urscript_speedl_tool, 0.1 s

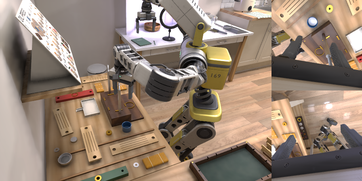R 75 408 1342, 0 100 0, 91 0 41, 110. L -51 523 745, 0 100 0, -89 0 46, 68. Base. Camera 1539, 1 56 83, 100 -2 0

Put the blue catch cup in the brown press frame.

speedl(in_tool([0.000, 0.000, 0.000, 0.00, 0.00, 0.00]), a=5) # right
rq_move(0) # right
speedl(in_tool([0.014, -0.039, 0.084, 0.00, -0.02, -0.49]), a=5) # left
rq_move(97) # left
set_base([0.000, 0.000, 0.00])
